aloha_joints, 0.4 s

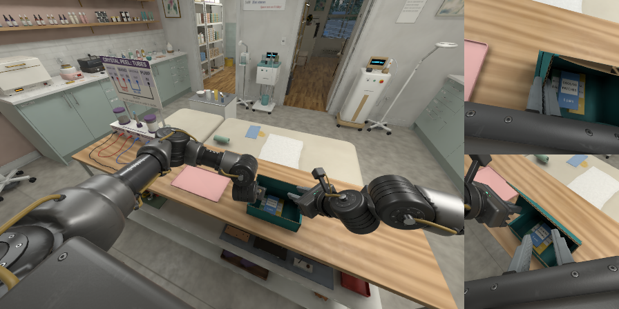R joints 82 30 -93 122 -45 -42 102, 535 -32 260, 56 52 -65, 79 -57 22, 32. L joints 76 20 -100 104 -71 -58 167, 586 125 142, 67 0 -74, -1 -100 -1, 2. Torso joints 881. Base. Camera 128 33 735, 70 30 -65, 40 -92 0
[1.324, 0.355, -1.739, 1.816, -1.233, -1.010, 2.915, 0.02, 1.435, 0.528, -1.632, 2.130, -0.781, -0.739, 1.777, 0.29, 0.881, 0.000, 0.000, 0.000]

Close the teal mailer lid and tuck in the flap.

[1.323, 0.358, -1.738, 1.815, -1.226, -1.008, 2.908, 0.00, 1.444, 0.460, -1.624, 1.945, -0.638, -0.521, 1.255, 0.29, 0.881, 0.000, 0.000, 0.000]
